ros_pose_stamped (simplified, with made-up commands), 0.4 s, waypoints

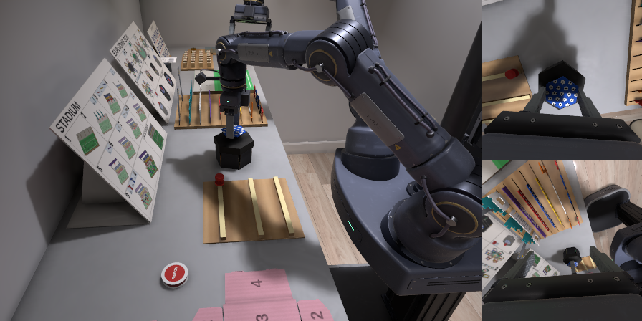R 385 -541 256, 15 40 -91, -94 34 0, 110. L 451 -220 108, 0 0 -100, -25 -97 0, 62. Base. Camera 491 612 567, -6 -82 -57, -100 7 1
right_pose: {position: {x: 0.3854, y: -0.5407, z: 0.2555}, orientation: {x: -0.562, y: 0.798, z: 0.124, w: 0.179}}
right_gripper: {position: 0.1098}
left_pose: {position: {x: 0.4514, y: -0.2199, z: 0.1083}, orientation: {x: -0.992, y: 0.128, z: 0.001, w: 0.001}}
left_gripper: {position: 0.0618}
base: {forward: 0.0000, left: 0.0000, turn_left: 0.000}

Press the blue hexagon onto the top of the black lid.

left_pose: {position: {x: 0.4519, y: -0.2190, z: 0.0988}, orientation: {x: -0.992, y: 0.129, z: -0.001, w: 0.000}}
left_gripper: {position: 0.0591}
base: {forward: 0.0001, left: -0.0001, turn_left: 0.000}
